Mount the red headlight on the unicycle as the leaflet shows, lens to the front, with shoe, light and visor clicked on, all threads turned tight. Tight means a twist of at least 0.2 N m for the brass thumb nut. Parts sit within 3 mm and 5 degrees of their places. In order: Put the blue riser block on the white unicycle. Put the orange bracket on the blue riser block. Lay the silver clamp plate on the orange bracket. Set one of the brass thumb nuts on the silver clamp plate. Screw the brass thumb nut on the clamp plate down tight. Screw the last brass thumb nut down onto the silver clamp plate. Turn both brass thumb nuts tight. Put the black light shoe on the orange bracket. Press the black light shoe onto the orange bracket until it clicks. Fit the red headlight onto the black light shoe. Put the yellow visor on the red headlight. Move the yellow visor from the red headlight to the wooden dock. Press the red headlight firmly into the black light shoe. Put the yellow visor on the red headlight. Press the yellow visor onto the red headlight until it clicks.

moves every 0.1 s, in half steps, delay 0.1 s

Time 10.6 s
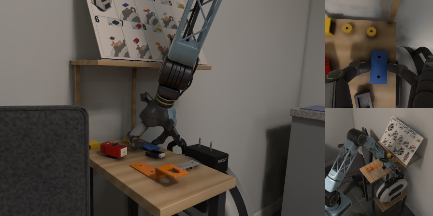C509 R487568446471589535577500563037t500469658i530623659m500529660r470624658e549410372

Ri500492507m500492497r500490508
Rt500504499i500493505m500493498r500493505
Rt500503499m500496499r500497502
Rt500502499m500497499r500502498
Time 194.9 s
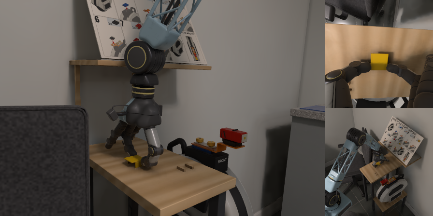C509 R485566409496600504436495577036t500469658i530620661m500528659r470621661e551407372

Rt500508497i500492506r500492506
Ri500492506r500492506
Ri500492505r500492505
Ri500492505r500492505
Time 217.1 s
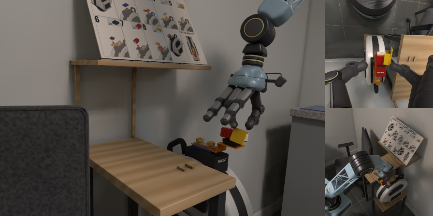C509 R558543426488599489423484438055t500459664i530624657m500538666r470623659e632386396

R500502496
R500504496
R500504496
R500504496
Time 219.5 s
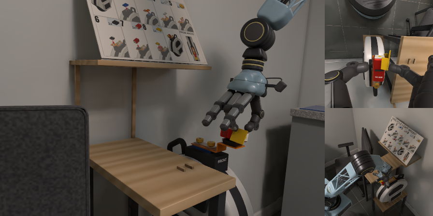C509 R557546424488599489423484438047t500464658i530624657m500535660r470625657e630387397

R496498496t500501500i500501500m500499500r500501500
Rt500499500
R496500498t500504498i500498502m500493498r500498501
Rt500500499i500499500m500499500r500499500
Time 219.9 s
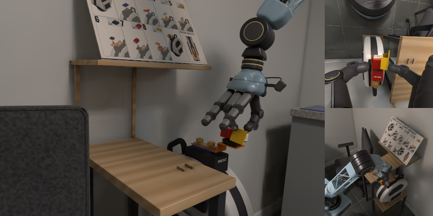C509 R557546423488599489423484438045t500464658i530625657m500533660r470624657e630387396

Rt500499500i500501499r500501499
Rt500501501i500503497m500502501r500503497
Rr500503497
Rt500502500r500505496
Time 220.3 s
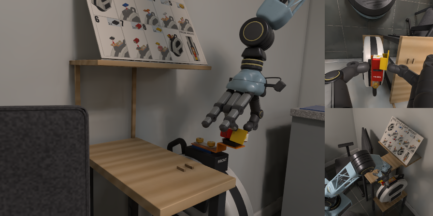C509 R557546423488599489423484438043t500465658i530622659m500531660r470620661e629387397

Rr500505496
hold
Rr500503497
R502498500
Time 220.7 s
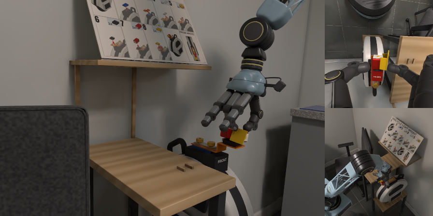C509 R557546423488599489423484438041t500466658i530622659m500531660r470623658e629387397

R502496500t500502500i500502498m500498500
Rm500498499
R498498500t500505499i500499500m500493498r500495504
R498498498t500503500i500503497m500498500r500501500
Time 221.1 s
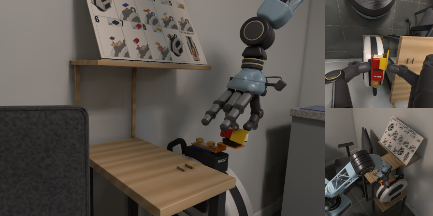C509 R557545423488599489423484438038t500468658i530621660m500529659r470624657e630387396

R496498498t500503499i500503497m500496499r500499501
R496498496t500500501i500506495m500500501r500503498
Rt500503500m500497501
R496500498t500501499m500498500r500501500
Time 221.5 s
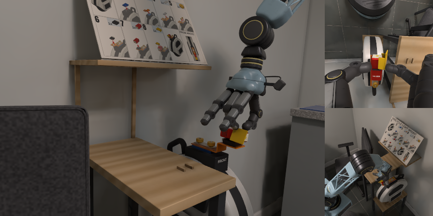C509 R556545423488599489423484438032t500470658i530621660m500526659r470624657e629387396

R496500498t500505498i500499501m500493497r500496503
R496500496t500502500i500501499m500498500r500499500
R496500496t500504501m500497502r500502498
R496500496t500503501m500499502
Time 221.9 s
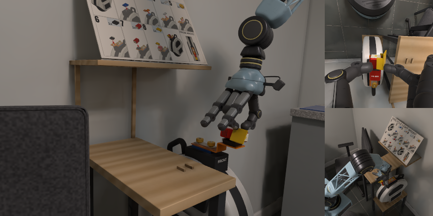C509 R555545422488599489423484438025t500474657i530623659m500522659r470619662e629386396

R496502498t500499500m500500501
R498500498t500503498i500499500m500494497r500502498
Rt500501500i500502498m500499500r500503497
Rt500501500i500502498m500498499r500503497
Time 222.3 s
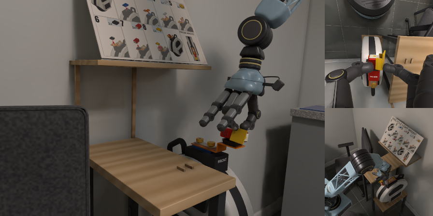C509 R555545422488599489423484438019t500476657i530621661m500518659r470621661e628387396

Rt500505499i500501499m500494498r500501499
Rt500501501i500505496m500502501r500505496
hold
Rt500499501i500505496
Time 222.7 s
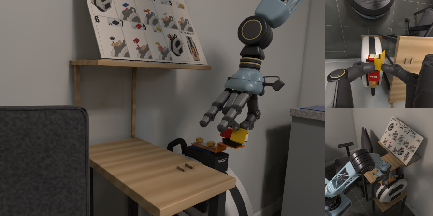C509 R555545422488599489423484438016t500478657i530621660m500517659r470621660e628386396

Ri500503497
hold
hold
hold
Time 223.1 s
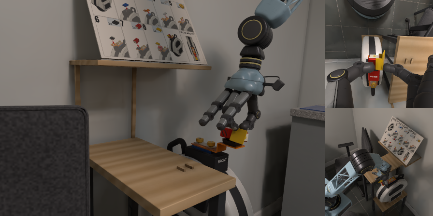C509 R555545422488599489423484438019t500478658i530625657m500520660r470623659e628386396

R500502500
Rt500502500m500498500r500502498
R498502498t500502499i500499501m500497499r500501499
R496502498t500504498i500493506m500495497r500498502
Rt500506497m500492496r500494505
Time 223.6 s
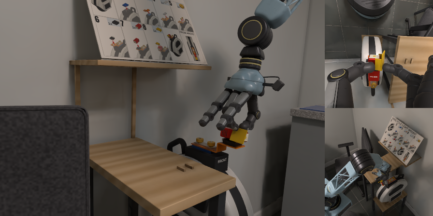C509 R555545421488599489423484438016t500479657i530624657m500518659r470622659e628387396

Ri500492506m500493497r500491507
Rt500503499i500492506m500495498r500492506
Ri500492506r500493505
Rt500504499i500492505m500493498r500493505
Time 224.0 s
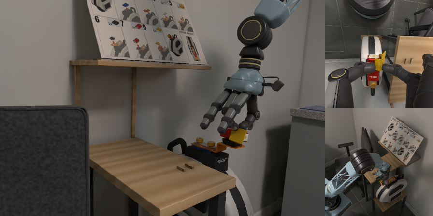C509 R554545421488599489423484438013t500480657i530614665m500517659r470613666e628387396

Ri500492505r500493504
Ri500492505m500493497
Rt500505498i500492505r500497502
Ri500493504r500495503
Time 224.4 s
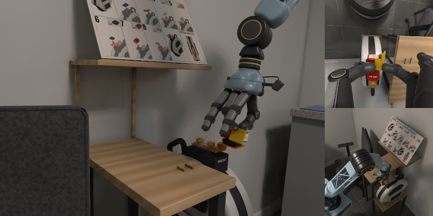C509 R554545421488599489423484438013t500480657i530604672m500517659r470605671e628387396

R498500498
R496500496r500498501
R496498496i500498500r500499500
R496498498t500505498i500498501m500492496r500498501
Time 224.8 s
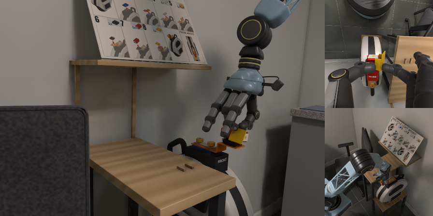C509 R554545421488599489423484438013t500481657i530599675m500517659r470602673e628386396

hold
Rt500506498i500498501m500491496r500496502
R500498500
hold
Ri500499500r500498501
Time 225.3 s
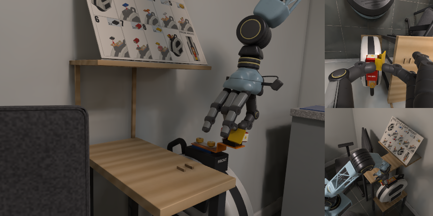C509 R554545421488599489423484438012t500481658i530596676m500517660r470598675e627386395

hold
R498496496
R493492491
R487486489
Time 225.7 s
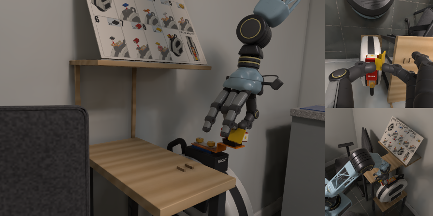C509 R553544420488599489423484438012t500481658i530595676m500517660r470596676e628386395

R485486489
R481488483498500504500
R474496474491500509500
R464500466485498517500
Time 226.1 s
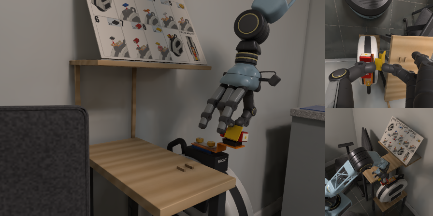C509 R550541417486598488423482438012t500481658i530595676m500517660r470596676e627385393

R457506459481498521500
R455508455478498525500
R453512453478498527500
R457518457478498525500
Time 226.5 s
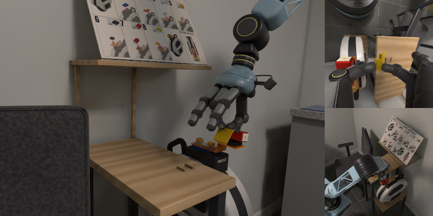C509 R540542408473593476428463441012t500481658i530595676m500517660r470596676e633391402

R458524461481498521500
R462532463485498517500
R466536468489500513500
R470540472491500509500
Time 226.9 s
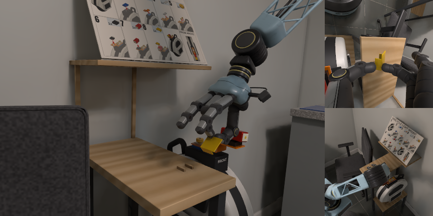C509 R532548400461585465435448445012t500481658i530595676m500517660r470596676e640405415

R472542476493500508500
R473542478493500508500
R477538480493500508500
R485530487496500506500
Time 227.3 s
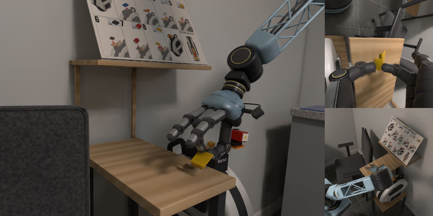C509 R526556395457581460438441448012t500481658i530595676m500517660r470596676e637416424

R492522493
R498516498
R500514500
R500510500
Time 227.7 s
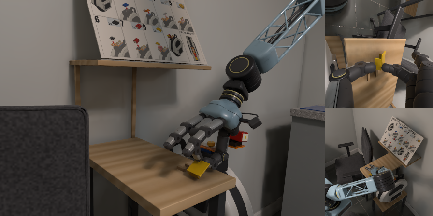C509 R524561394455580459439440449012t500481658i530595676m500517660r470596676e636422428

hold
hold
hold
R498500498t500503498m500496498
R496496498t500500499m500499500
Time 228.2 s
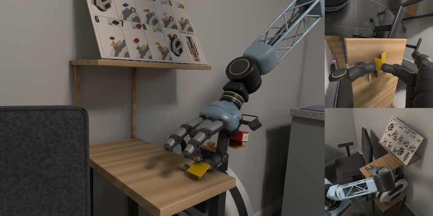C509 R524561394455580459439439449012t500481658i530595676m500516659r470596676e636423429

Rt500499500m500501500
R498496500
R502496500
R502494502t500498500i500510495m500502500r500509495
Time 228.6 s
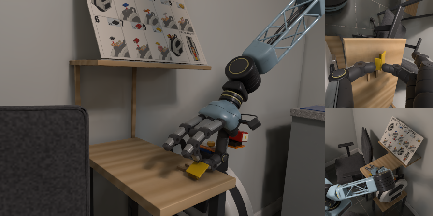C509 R524561394455580459439440449013t500480658i530595676m500517659r470596676e635423428

R502496502t500495500i500517491m500506501r500517490
R502496502t500498500i500517490m500502501r500520487
R504496502t500496500i500516490m500504501r500516489
R504494502t500499499i500513491m500502500r500512491
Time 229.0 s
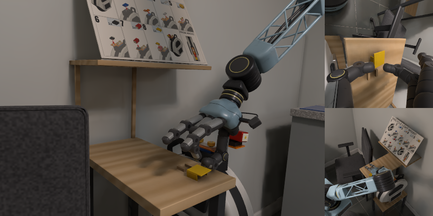C509 R524560394455580459439440449020t500477658i530609668m500521660r470611667e636422428

R504490502t500496500i500510492m500505500r500508494
R504486502t500499500m500501500
R504478502t500496500m500504500r500502498
R504474502t500498500i500503497m500501500
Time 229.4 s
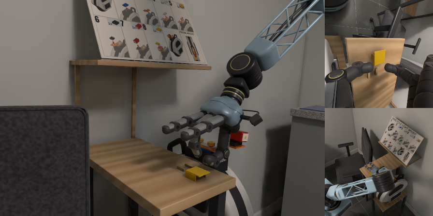C509 R525558395455580459439440449026t500475658i530622659m500524660r470624658e638421427

R502468502t500495500m500504500
R502468500t500493500i500504496m500507500r500503497
R502478500t500490501m500510502
Rt500491503m500508503
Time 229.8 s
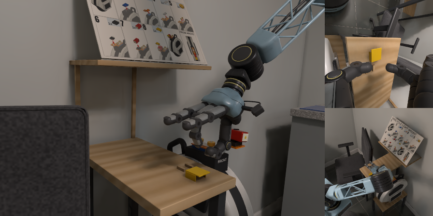C509 R525552395455580460439440449034t500471657i530622660m500528660r470622659e640417424

hold
Rm500502501
R500498502t500497503m500502502
R505488512507500492500t500495508m500505507
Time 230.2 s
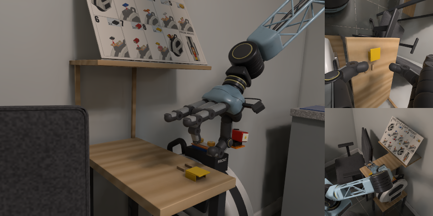C509 R526551395455580459439440449050t500462660i530622659m500536663r470622659e641416424

R512478527515500485500t500492512m500508512
R516468535521500479500t500491513m500508512
R519464541522500475500m500506508
R519462545524502474500
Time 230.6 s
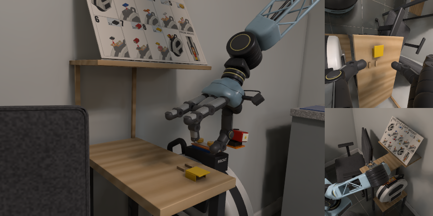C509 R528547400462586466434449444068t500453672i530622659m500545675r470622659e635405416

R519462545526502472500
R521464543526500472500
R523466546524500472500t500501499
R529476546524502472500
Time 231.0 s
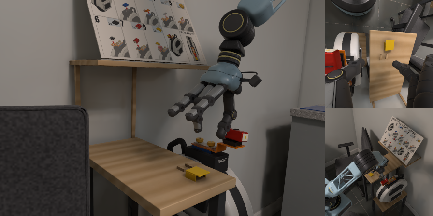C509 R533540409479596482426472438075t500450677i530622659m500548678r470622659e623389398

R533486544524502474500
R532498536519502479500
R526506526513502485500
R517508513507500490500
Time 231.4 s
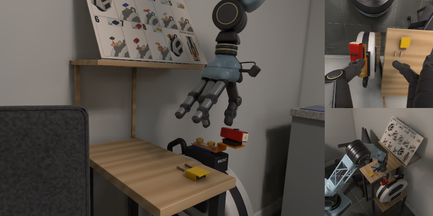C509 R539537418496600496423494437074t500451676i530622659m500548678r470622659e613382387

hold
hold
R500500500502500500500
hold
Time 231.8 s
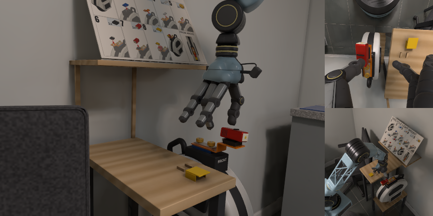C509 R542538420500600499423499437074t500451676i530622659m500548678r470622659e611382386

hold
R500508498
R500518498
R500518498
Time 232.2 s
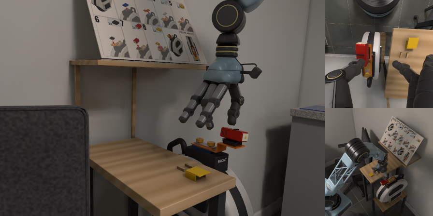C509 R542538420500600500423500437074t500451676i530622659m500548678r470622659e611382386

R502514500
R502508498
R500510498498500502500
R498512496t500499500
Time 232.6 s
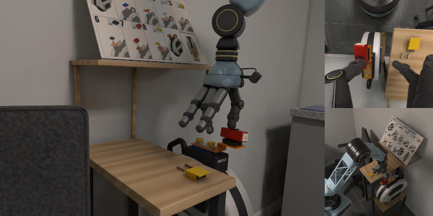C509 R542541420500600500423500437073t500451676i530622659m500548678r470622659e609383387

R496514496496500504500
R494518494
R494518494496502506500t500500501
R494518496
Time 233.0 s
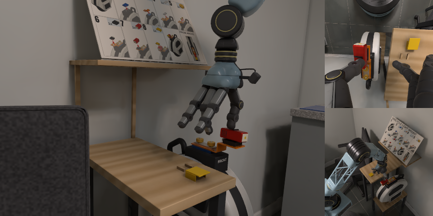C509 R541541419500600500423500436074t500450675i530622659m500548678r470622659e609384388

R496520496494500506500
hold
hold
Rt500501502
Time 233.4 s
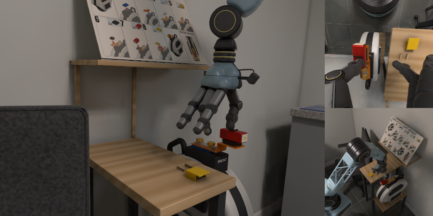C509 R540542419500600500423501437075t500449675i530622659m500548678r470622659e608384388

hold
Rt500502502
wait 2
R502526500491500509500t500502501
R504530500491500511500
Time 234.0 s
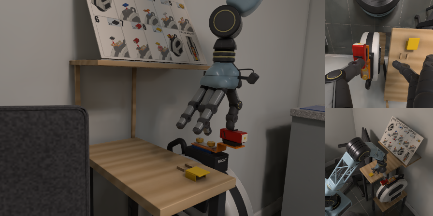C509 R540541419501600501422501437075t500449676i530622659m500548678r470622659e607384387

R504536500489500513500t500502501
R504542500t500502501
R502544500487500513500
R500546498t500500502
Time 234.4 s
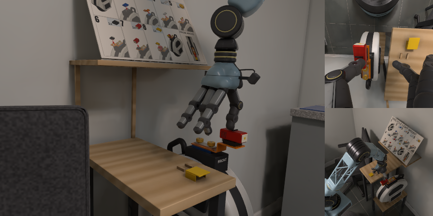C509 R541542419500600501422500437073t500452675i530622659m500548678r470622659e608384388

R500546498
Rt500499503
R500546498487498515500t500498503
hold
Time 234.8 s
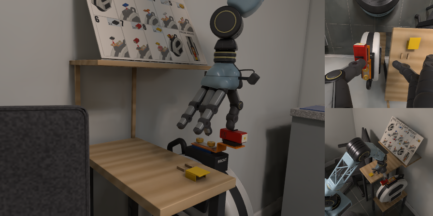C509 R541542419501600501422501437072t500452675i530622659m500548678r470622659e607384388

Rt500498504
Rt500497504
R502544498
R500536498487498513500
R500528496489498509500t500497503
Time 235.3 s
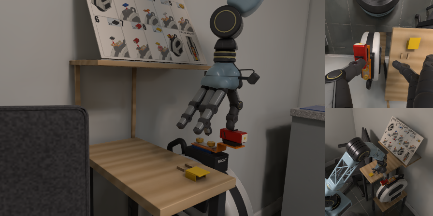C509 R541542419501600501422501437073t500452676i530622659m500548678r470622659e607384387

R498518496493498508500t500496503
R500508496495498508500t500497502
R502498498496500506500
R504490502t500498499i500503497m500498499r500503498
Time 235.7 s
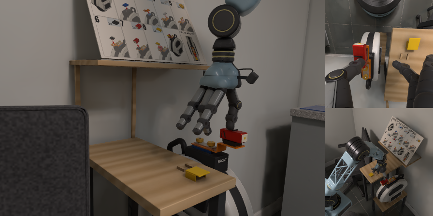C509 R540541419502600502423503437075t500449678i530622659m500548678r470622659e607383386

R509486509496500504500t500503497m500495494
R517488513t500507492m500492489
R523496516t500510488m500491485
R525502516498500504500t500510485m500496493
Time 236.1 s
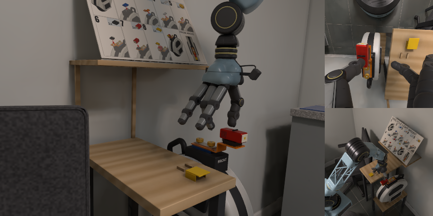C509 R542539420501600500422500437066t500452675i530621660m500541672r470624657e610382386

R525506516t500509487m500496493
R525508516498500502500t500502495m500497496
R523510514498500502500t500499499
R523510514498500502500t500499499
